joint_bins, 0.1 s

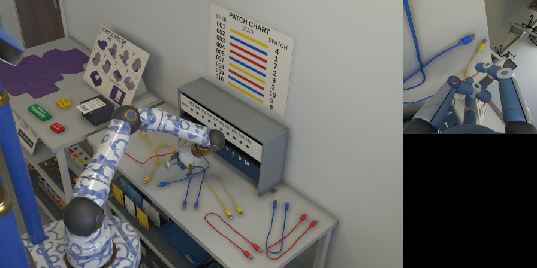R joints -44 63 -55 86 -101 -100 28, 490 248 79, -38 58 -72, -42 59 69, 31, tips 0 28 102, 18 10 146, -18 10 146. Torso joints 499. Base. Camera -183 -1025 1291, 43 68 -59, 85 -53 0

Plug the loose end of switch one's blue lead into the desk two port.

131 130 134 115 113 125 119 56 128 128 128 128 128 128 128 128 128 128 128 128 128
